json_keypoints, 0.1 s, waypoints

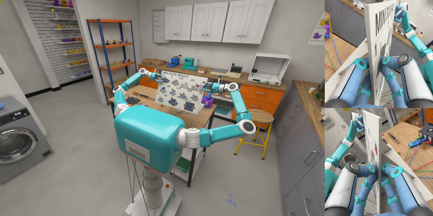R 503 -182 387, 13 97 -20, 26 -23 -94, 0, tips 0 -9 119, 5 0 123, 0 5 124, -11 0 120. L 502 193 381, 13 -97 -21, -25 -24 94, 0, tips 0 9 120, 5 0 123, 0 -4 124, -11 0 120. Base. Camera -519 -428 806, 73 45 -52, 52 -85 -1
{"right": {"points": [487.0, -297.9, 411.0, 500.5, -179.2, 396.1, 505.8, -183.9, 376.9], "thumb": [0.0, -9.1, 119.4], "index": [5.2, 0.0, 122.7], "middle": [0.0, 4.8, 123.5], "ring": [-10.6, 0.0, 120.2]}, "left": {"points": [485.8, 309.1, 405.8, 499.4, 190.4, 390.2, 504.5, 195.3, 371.1], "thumb": [0.0, 9.3, 119.5], "index": [5.5, 0.0, 122.6], "middle": [0.0, -4.4, 123.8], "ring": [-10.6, 0.0, 120.2]}, "base": [0.0, 0.0, 0.000]}

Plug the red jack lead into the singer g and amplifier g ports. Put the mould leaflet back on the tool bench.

{"right": {"points": [484.6, -301.4, 411.8, 498.7, -182.7, 396.7, 503.9, -187.4, 378.0], "thumb": [0.0, 1.9, 113.4], "index": [-35.7, 3.0, 66.8], "middle": [-1.0, -38.2, 61.5], "ring": [24.4, 6.0, 86.2]}, "left": {"points": [484.8, 305.5, 407.3, 497.2, 186.8, 391.4, 502.2, 191.5, 372.6], "thumb": [-1.0, -2.7, 112.5], "index": [-33.6, 0.0, 76.6], "middle": [-1.0, 38.6, 56.8], "ring": [24.4, -10.0, 86.2]}, "base": [0.5, 0.0, 0.000]}
